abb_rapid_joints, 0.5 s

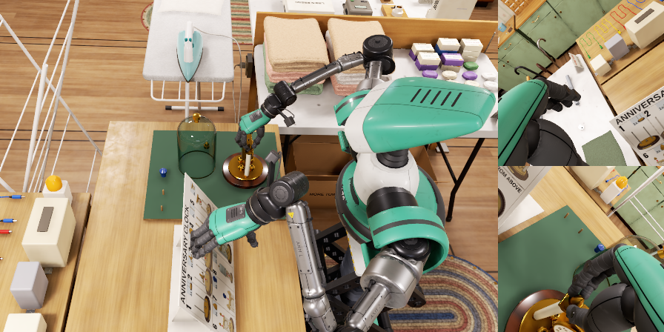R joints 76 115 -86 140 75 -39 16, 338 -344 190, 0 0 -100, 97 26 0, 10, tips 15 33 124, 24 55 124, 6 61 125, -10 41 59, -22 40 53. L joints 89 53 -36 113 74 -115 45, 436 240 492, 0 0 -100, -100 0 0, 96, tips 15 12 123, 21 -106 124, 4 -106 125, -13 -107 122, -28 -104 102. Torso joints 292. Base. Camera 473 801 1336, -8 -67 -73, -100 4 7
T_ROB_R: MoveAbsJ [76.2,115.1,-86.4,139.9,74.9,-39.4,16.2], vmax, fine, tool0;
T_ROB_R: g_MoveTo 9.9;
T_ROB_R: Set_thumb [15.0,32.8,124.3];
T_ROB_R: Set_index [23.9,54.6,124.0];
T_ROB_R: Set_middle [5.9,60.9,125.1];
T_ROB_R: Set_ring [-9.7,40.6,58.9];
T_ROB_R: Set_little [-21.5,40.4,53.4];
T_ROB_L: MoveAbsJ [89.3,53.4,-35.9,113.3,73.6,-114.7,44.7], vmax, fine, tool0;
T_ROB_L: g_MoveTo 96.0;
T_ROB_L: Set_thumb [15.0,12.0,123.1];
T_ROB_L: Set_index [21.1,-105.7,124.2];
T_ROB_L: Set_middle [4.0,-106.2,125.3];
T_ROB_L: Set_ring [-12.5,-106.9,121.5];
T_ROB_L: Set_little [-28.1,-104.4,102.2];
Set_torso [292.2];
Set_base [0.0,0.0,0.0];

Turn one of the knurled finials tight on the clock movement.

T_ROB_R: MoveAbsJ [76.1,115.1,-86.7,139.8,74.4,-39.3,16.4], vmax, fine, tool0;
T_ROB_R: g_MoveTo 30.4;
T_ROB_R: Set_thumb [13.2,24.6,124.1];
T_ROB_R: Set_index [23.8,72.7,125.5];
T_ROB_R: Set_middle [5.9,69.2,125.0];
T_ROB_R: Set_ring [-9.7,40.3,63.0];
T_ROB_R: Set_little [-21.6,40.4,55.4];
Set_base [0.0,0.1,0.0];
